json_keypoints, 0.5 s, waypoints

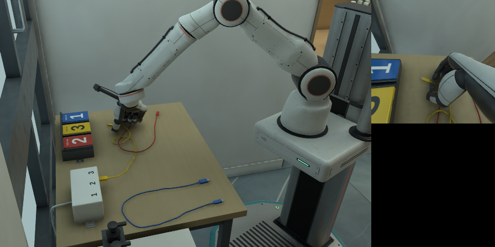R 483 -536 1, 23 -25 -94, -77 -64 -2, 3, tips 25 49 154, 26 85 157, 9 61 105, -14 57 94, -30 55 84. Base. Camera 1055 572 773, -55 -66 -52, -78 62 4
{"arm": {"points": [455.8, -506.7, 113.5, 492.0, -529.1, 0.7, 474.4, -543.9, 0.4], "thumb": [24.6, 48.7, 154.5], "index": [25.6, 84.5, 156.6], "middle": [9.1, 61.3, 105.1], "ring": [-14.3, 57.1, 93.8], "little": [-30.2, 55.1, 84.4]}, "base": [0.0, 0.0, 0.000]}

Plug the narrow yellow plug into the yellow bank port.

{"arm": {"points": [455.2, -506.3, 109.3, 490.8, -529.7, -3.3, 475.4, -542.5, -3.8], "thumb": [23.8, 52.8, 154.3], "index": [25.7, 80.0, 156.2], "middle": [9.0, 61.5, 104.9], "ring": [-14.4, 57.2, 93.6], "little": [-29.7, 55.2, 84.3]}}
